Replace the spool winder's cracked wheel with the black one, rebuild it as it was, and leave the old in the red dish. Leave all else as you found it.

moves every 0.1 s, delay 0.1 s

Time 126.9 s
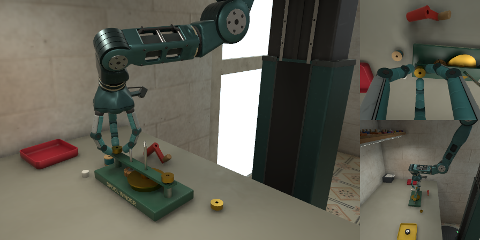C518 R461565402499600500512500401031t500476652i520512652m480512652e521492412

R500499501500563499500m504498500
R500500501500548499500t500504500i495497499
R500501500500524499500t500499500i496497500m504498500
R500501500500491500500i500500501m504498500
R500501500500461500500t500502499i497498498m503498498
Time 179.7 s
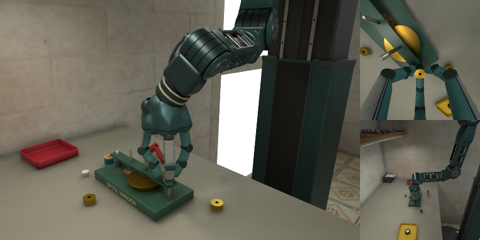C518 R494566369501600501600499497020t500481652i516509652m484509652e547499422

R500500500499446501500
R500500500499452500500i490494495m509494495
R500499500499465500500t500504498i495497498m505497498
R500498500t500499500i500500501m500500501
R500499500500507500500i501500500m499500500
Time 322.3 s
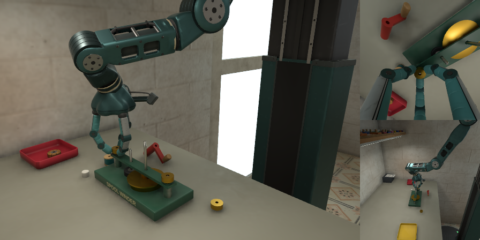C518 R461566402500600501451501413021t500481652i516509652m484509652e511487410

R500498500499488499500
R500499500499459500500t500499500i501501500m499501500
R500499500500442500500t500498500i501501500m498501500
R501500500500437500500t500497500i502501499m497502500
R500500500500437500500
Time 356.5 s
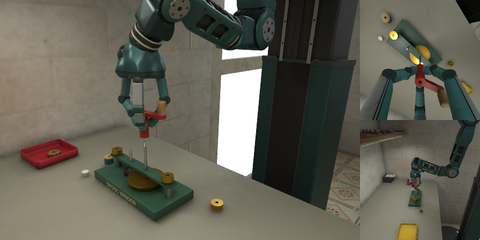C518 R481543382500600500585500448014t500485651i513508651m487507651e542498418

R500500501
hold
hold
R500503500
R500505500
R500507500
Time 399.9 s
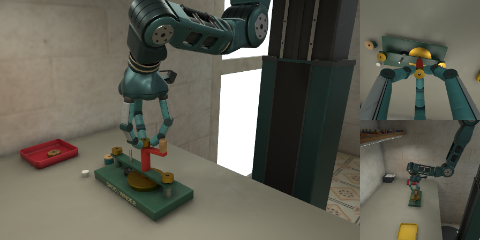C518 R481553382499600500535500406020t500481652i515509651m484509652e535496411

hold
Rt500507497i492496496m509495495
R499499501t500503499i497498499m504498499
R499498501499498499500t500499500i501500500m499500500
R499498501499480499500t500499500
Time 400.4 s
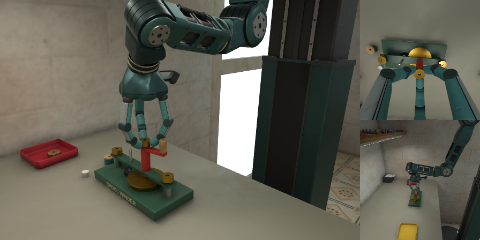C518 R481553382500600500534500406022t500480652i516509652m483510653e535496411

R499499500499456499500t500498500i501501500m499501500
R501500501500440500500t500498500i501501499m498501500
R501500501500437501500t500499500i501500500m501499500
R501500500500437501500m504498500
R500500500499438500500t500502500i499499500m503498499
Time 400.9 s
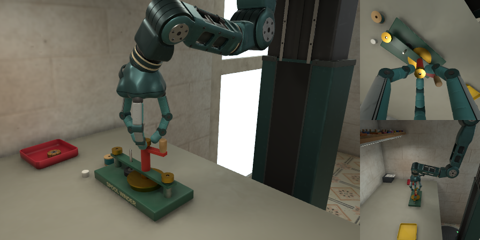C518 R481552382501600501596500473025t500478652i518511652m483510653e546499422

R499500500499457501500t500505498i494496497m506497497
R499501501499482501500t500508496i490494495m509495494
R501502501500515500500t500508496i490494495m510494494
R501501501500541499500t500505498i492496497m509495496
R500501500500557500500
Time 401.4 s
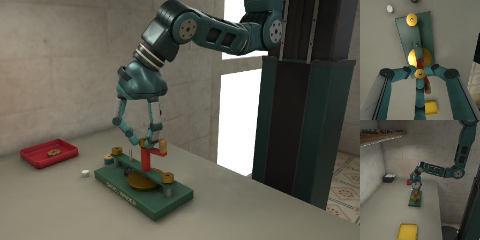C518 R481553382500600500599500485021t500481651i516509651m484509651e547499424

R500501500500562500500
R500501500500564500500t500506498i492496496m510494495
R500500500500563500500t500505498m509495496
R500500500501546499500t500502499i497498498m504498498
R500499500501521499500t500499500i500500501m499500500
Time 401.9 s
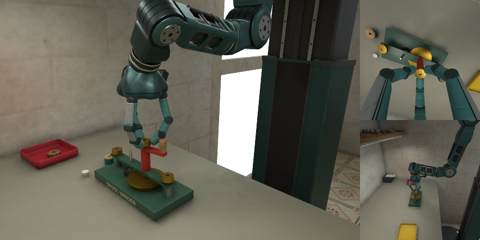C518 R481553382499600500543500410021t500481651i516509651m484509652e535496412

R500499500500488499500i501500500
R501499500499459500500t500498500i501501500m498501500
R501499500500441500500t500498500
R501499501500436501500t500499501i502501501
R500500500500436501500t500502501
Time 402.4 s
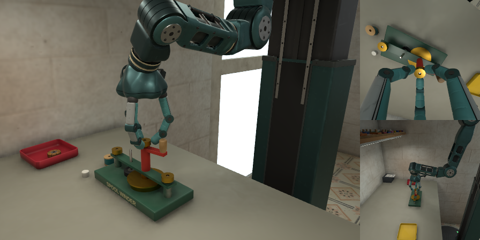C518 R481552382501600500587499450026t500478652i518510652m482510652e543498419

R500500500499437500500t500503501
R499500500499454501500t500501500i499499500m501499500
R499501500t500503498i494497498m505497498
R500502500500512501500t500506497i490494496m509495496
R500501500500539500500
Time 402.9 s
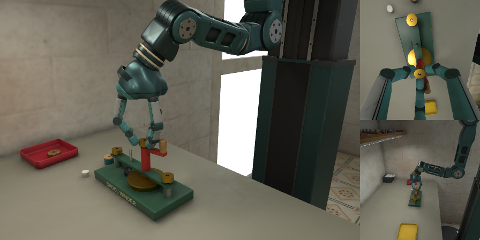C518 R481553382500600500600500504022t500481652i516509652m483510651e549499425

R500500499500556500500t500504499i496497498m506497498
R499500499500562500500i495497498m507496498
R499500499500563500500t500506498i494496497m508495497
R499500499500564500500i492495496m509495496
R499500500501548500500t500507496i491495495m510494495
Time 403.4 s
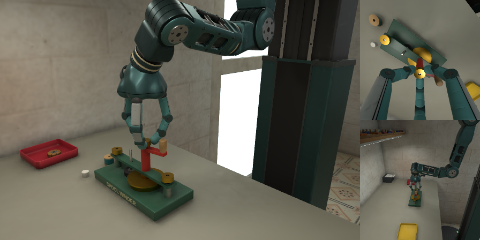C518 R481553382500600499562500422021t500481652i516509652m484509652e537497414

R499500500501524499500t500507497
hold
Ri491495496
Ri492495496m508495496
Rt500503498i496498498m504497498
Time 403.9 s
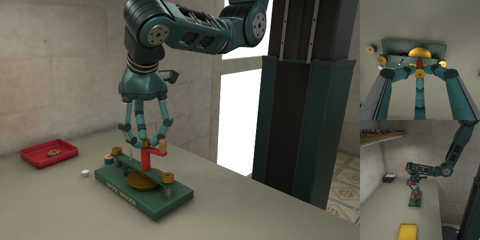C518 R481553382500600500534500406020t500481652i516509651m484509651e534496411

R499499501t500499500i500500499m501500500
R500499501500485500500i501500500m499500500
R500499500499461500500t500498500i501501500m499501500
R501499500499443500500t500498500i501501500m498501500
R501499501500437500500t500499501i502501501m499500501
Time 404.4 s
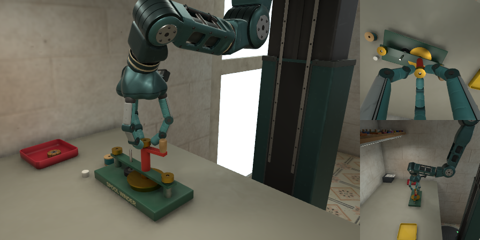C518 R481552382501600500579499439026t500479652i518510652m482510652e540498416

R501500501500437501500t500499501m503498501
R500500500499437501500
R499501500499453501500t500499500m505497500
R499501500500476501500t500505498i494496497m506497496
R500502501500506500500t500512495i486492493m514492491
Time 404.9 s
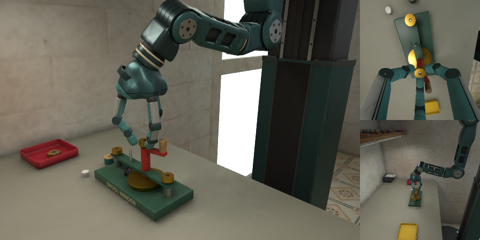C518 R481552382500600500599500511025t500478652i519511652m484510654e549499426

R501502501500531499500t500518492i479488488m521488486
R500501501500546499500m521488487
R501501501500551500500
R501500501500552500500
R501500500500551500500
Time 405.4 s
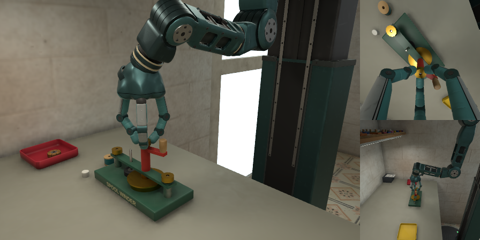C518 R481553382500600500582500443019t500483651i515509651m484509652e542498419

R500500499500539500500
R499500499501520500500
hold
hold
hold
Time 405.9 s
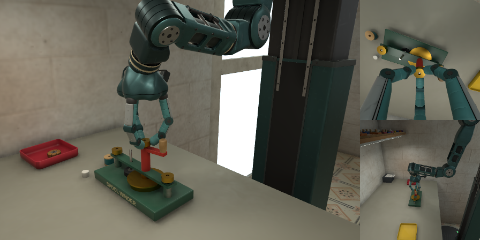C518 R481553381500600501557501418019t500481652i515509651m485509652e538497414

R499500501499515500500
R499500501499527500500
R499500502500522500500t500516492i484491491m519488488
R500500501500509499500
Ri482489490m518489489
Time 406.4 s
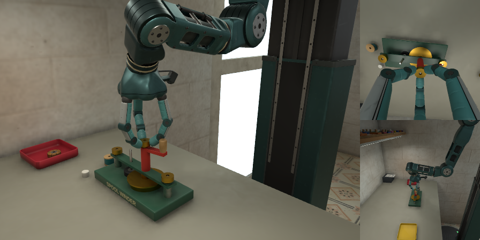C518 R481553382500600500535500406019t500483651i516509651m486508651e535496411

hold
R501500500500501500500t500514493i481489489m518489489
hold
hold
Rt500511495i485491492m514492492
Rt500504499i495497498m505497498
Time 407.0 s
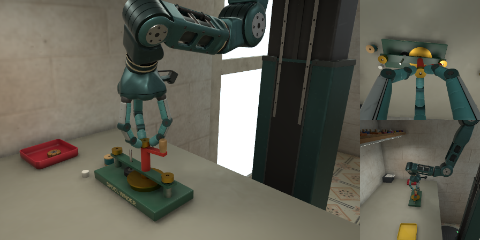C518 R481553382500600500534500406021t500482652i517510651m485509652e534496411

Rt500499500i501500500m499500500
Rt500499500
Rt500498500i501501500m499501500
Rt500498500i502501500m499501500
Rt500498499i503501500m498501499
Ri502501500
R500499500500499500500i500500499
R500492500500495500500t500499500i499500500m498501500
R499485501500490500500t500496501i503502501m495503501
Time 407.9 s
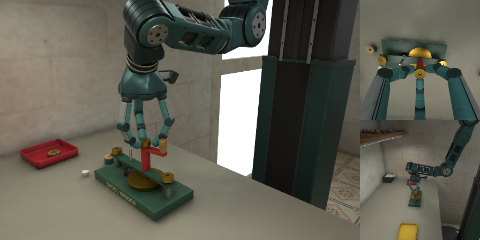C518 R481553382500600500535500406027t500478651i519511651m482510651e535496411

R495482506500486500500t500494501i505503501m494504501
R489484513500485500500t500494501i505503501
R480496524500487500500
R472509533500490500500
R467520539500494500500
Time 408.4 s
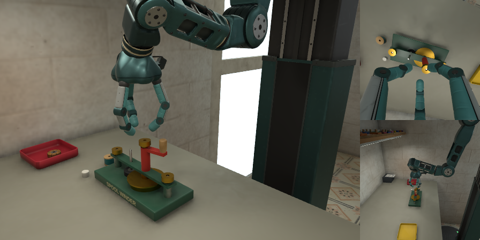C518 R475547389501600500555500417040t500472652i524514652m476514652e536497416

R465524541500497501500
R464527542500498501500
R465529540500498501500
R469531536501498501500
R474533530
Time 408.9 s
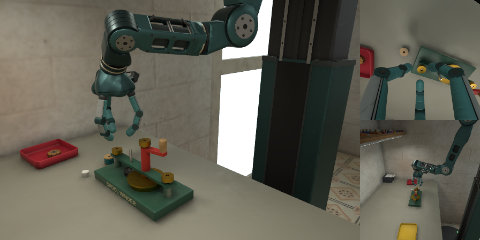C518 R458560409501600500560499420040t500471652i525514652m475514652e528496419

R483529519500499501500
R492523510
R497513503
hold
hold
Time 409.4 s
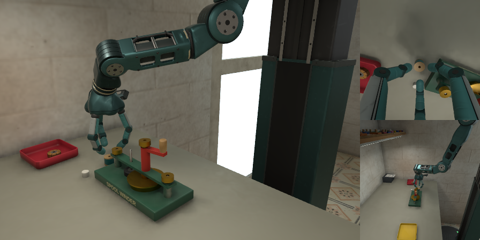C518 R452572417500600500561500421041t500471652i525514652m475514652e523494419

hold
hold
R500508500
R500517500
R500522500
